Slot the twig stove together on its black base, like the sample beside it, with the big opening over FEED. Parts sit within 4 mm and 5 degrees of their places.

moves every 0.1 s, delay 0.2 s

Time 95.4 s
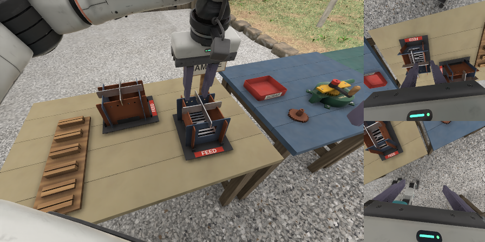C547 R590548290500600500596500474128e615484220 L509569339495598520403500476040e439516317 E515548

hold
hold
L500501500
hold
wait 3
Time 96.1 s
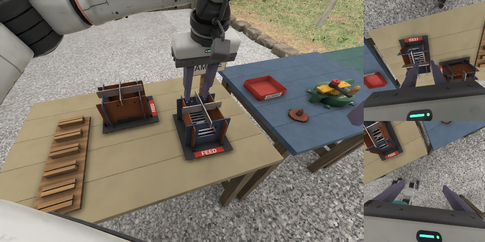C547 R590548290500600500596500474128e615484220 L509570339495598520403500476040e439516317 E515548

hold
hold
hold
hold
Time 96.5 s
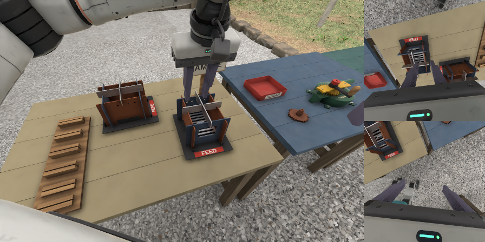C547 R590548290500600500596500474128e615484220 L509570339495598520403500476040e439516317 E515548

hold
hold
hold
hold
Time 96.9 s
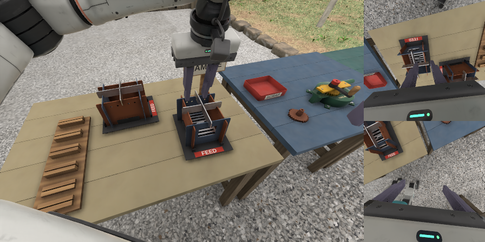C547 R590548290500600500596500474128e615484220 L509569339495598520403500476040e439516317 E515548

done
